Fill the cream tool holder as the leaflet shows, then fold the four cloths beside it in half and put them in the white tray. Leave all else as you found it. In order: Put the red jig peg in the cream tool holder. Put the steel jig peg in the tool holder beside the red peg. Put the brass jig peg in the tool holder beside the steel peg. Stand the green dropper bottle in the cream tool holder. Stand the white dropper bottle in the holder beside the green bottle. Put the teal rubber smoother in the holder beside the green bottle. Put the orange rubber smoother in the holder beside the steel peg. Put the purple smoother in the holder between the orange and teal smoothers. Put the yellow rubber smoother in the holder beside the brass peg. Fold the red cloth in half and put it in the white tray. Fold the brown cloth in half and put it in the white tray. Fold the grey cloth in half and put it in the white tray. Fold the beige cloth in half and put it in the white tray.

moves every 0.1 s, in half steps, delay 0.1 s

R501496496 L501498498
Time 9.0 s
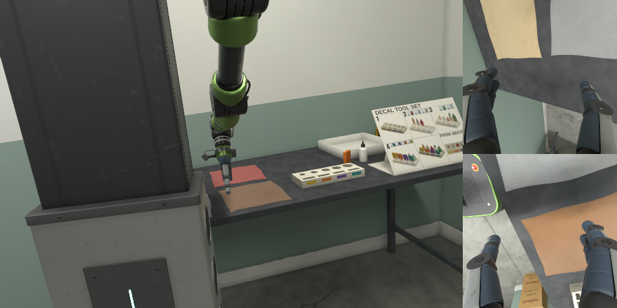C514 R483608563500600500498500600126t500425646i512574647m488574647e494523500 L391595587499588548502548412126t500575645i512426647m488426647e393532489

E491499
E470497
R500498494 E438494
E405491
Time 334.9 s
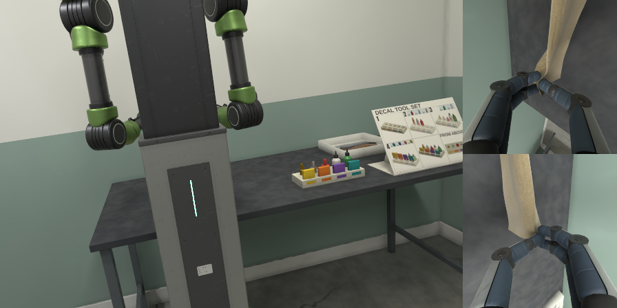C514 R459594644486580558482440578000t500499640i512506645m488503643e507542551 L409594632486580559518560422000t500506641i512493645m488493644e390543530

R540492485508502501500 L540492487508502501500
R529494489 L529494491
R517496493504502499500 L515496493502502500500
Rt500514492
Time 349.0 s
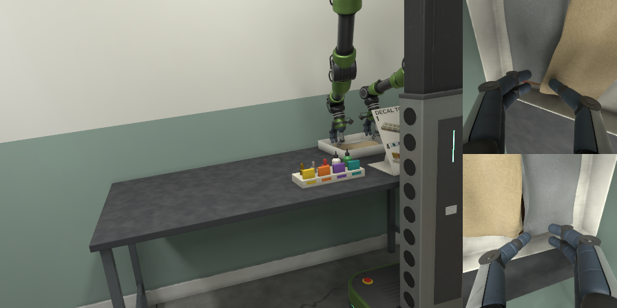C514 R682616723494596527479472594027t500477646i512522647m488521647e708523650 L631619715492593535520536409027t500523645i512478646m488479646e621519637

R500478500511500502500 L498470500508500501500
R500478502513500502500 L500468500
R500478502513500502500 L500468498504500501500
R498480502511500502500 L500470500504500501500
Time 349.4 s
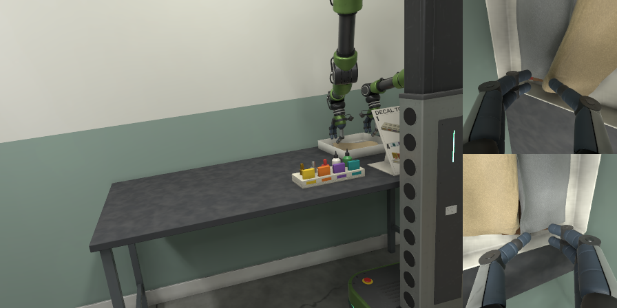C514 R682612724493594534480465592027t500477646i512522647m488521647e710525645 L631614716492592539520540411027t500523645i512478646m488479646e620522631

R498484500509500503500 L500474498
R498486500509500503500 L500478498
R500490498 L500484498502500500500
hold
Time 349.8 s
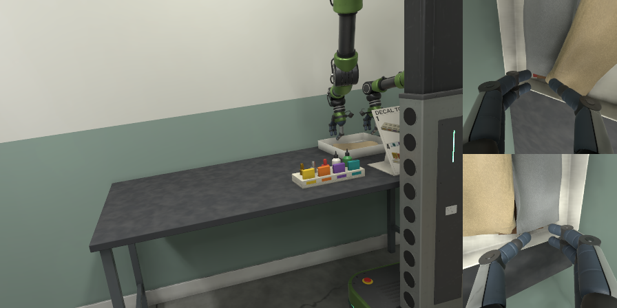C514 R682610724491592539480460590027t500477646i512522647m488521647e712527641 L631610716491591540520541411027t500523645i512478646m488479646e620523628

hold
hold
L500498498
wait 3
R503490493502500500500t500498500i500502500m500503500 L503490491502500502500t500502500i500498500m500498500
R504482489504500501500t500496500i500504500m500504500 L506482487504500501500t500505500i500495500m500495500
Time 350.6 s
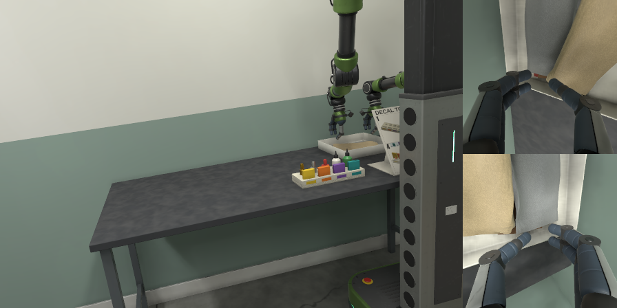C514 R682609724491591539480460589027t500477646i512522647m488521647e712527640 L631609716491591541520542411027t500523645i512478646m488479646e619524627

R507470481506500501500t500495500i500505500m500506500 L508472478506500501500i500495500m500495500
R510464476509500503500t500497500i500503500m500503500 L509464472507500503500t500504500i500496500m500496500
R512456474511500502500t500494500i500506500m500507500 L512458467509500503500t500506500i500494500m500494500
R513454471511500502500t500497500i500504500m500504500 L514454467509500503500t500504500
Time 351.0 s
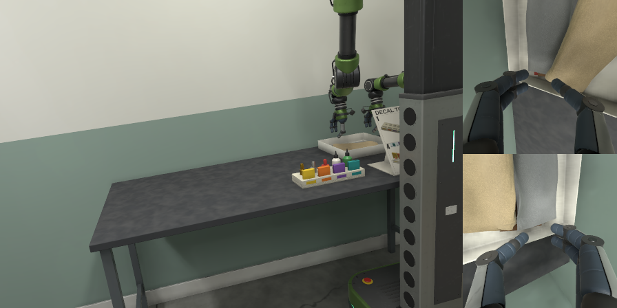C514 R683605722490590542481457588036t500473646i512526647m488526647e714529634 L632605713491589544519545413037t500528645i512474646m488474646e619526621

R513454469511500502500t500492500i500508500m500508500 L514454465511500502500t500507500i500492500m500492500
R513454469511500502500t500497500i500503500m500503500 L514454467511500502500t500504500i500496500m500496500
R513452471511500502500t500491500i500509500m500509500 L512454465511500502500t500508500i500492500m500492500
R513452471513500502500t500497500i500503500m500503500 L514454467511500502500t500504500i500496500m500496500
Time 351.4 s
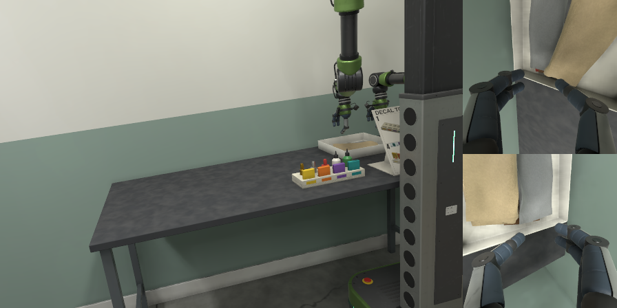C514 R685597717489587548481451585049t500466646i512532647m488532647e717530625 L635597708489587549519550415050t500534645i512467646m488467646e618529612

R513452471513500502500t500490500i500510500m500510500 L514452465511500502500t500509500i500491500m500491500
R513454469511498502500t500497500i500504500m500503500 L514454465509500503500t500504500i500496500m500496500
R511456472510498500500t500491500i500509500m500509500 L512458467509500503500t500508500i500492500m500491500
R510462476508500501500t500497500i500504500m500504500 L511462472509500503500t500503500i500496500m500496500
